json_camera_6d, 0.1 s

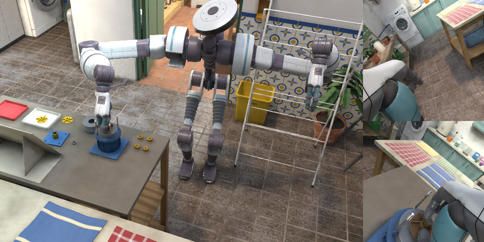R -362 26 1725, -4 78 62, -10 62 -78, 9, tips 24 36 133, 26 77 135, 9 54 85. L 623 -113 1766, -4 78 63, 17 -61 77, 119, tips 21 14 152, 30 -130 154, 6 -130 154. Base. Camera 1253, 4 -78 -63
{"right": {"position": [-0.362, 0.026, 1.725], "rotation": [0.994, 0.096, -0.056, -0.103, 0.617, -0.780], "gripper": 0.009, "thumb": [0.024, 0.036, 0.133], "index": [0.026, 0.077, 0.135], "middle": [0.009, 0.054, 0.085]}, "left": {"position": [0.623, -0.113, 1.766], "rotation": [-0.984, -0.138, 0.113, 0.174, -0.612, 0.771], "gripper": 0.119, "thumb": [0.021, 0.014, 0.152], "index": [0.030, -0.130, 0.154], "middle": [0.006, -0.130, 0.154]}, "base": [0.000, 0.000, 0.000]}

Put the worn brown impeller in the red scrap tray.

{"right": {"position": [-0.361, 0.010, 1.712], "rotation": [0.994, 0.096, -0.056, -0.103, 0.618, -0.780], "gripper": 0.006, "thumb": [0.024, 0.037, 0.132], "index": [0.026, 0.074, 0.134], "middle": [0.009, 0.054, 0.084]}, "left": {"position": [0.624, -0.113, 1.766], "rotation": [-0.984, -0.138, 0.113, 0.174, -0.612, 0.772], "gripper": 0.119, "thumb": [0.021, 0.014, 0.152], "index": [0.030, -0.130, 0.154], "middle": [0.006, -0.130, 0.154]}, "base": [0.000, 0.000, 0.000]}
